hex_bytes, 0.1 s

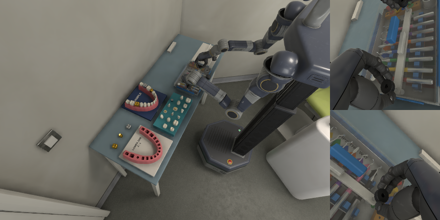R 277 951 1009, 0 100 -1, -93 0 37, 19, tips 14 31 124, 24 64 125, 6 64 124, -9 40 58, -21 40 52. L 170 950 811, 0 100 -1, 11 -1 -99, 19, tips 16 -30 124, 24 -63 125, 7 -64 125, -10 -41 58, -21 -41 52. Base. Camera 1025, 0 84 54, 100 0 0

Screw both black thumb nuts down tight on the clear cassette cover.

8088007FE8017FCA50F4E80E8077F78008008008008008007F48097F7800800800800800800809805A5EF60800800800800800800800800800800800800800800800800800800
